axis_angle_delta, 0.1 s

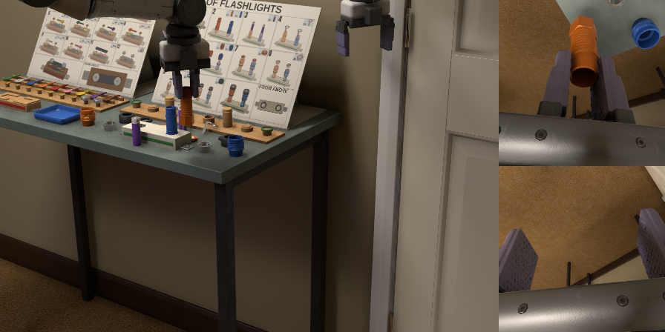R 103 -250 207, 0 -3 -100, 4 -100 3, 94. L 95 159 150, 0 0 -100, -4 -100 0, 22. Base. Camera -1505 541 609, 89 -29 -36, -31 -95 -1

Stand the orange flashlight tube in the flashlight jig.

right position: 0.0 0.0 0.0
left position: 5.1 2.1 2.5; rotation: 0.23 -0.15 0.96 2.1; gripper: 0.0
base: 0.0 0.0 0.0
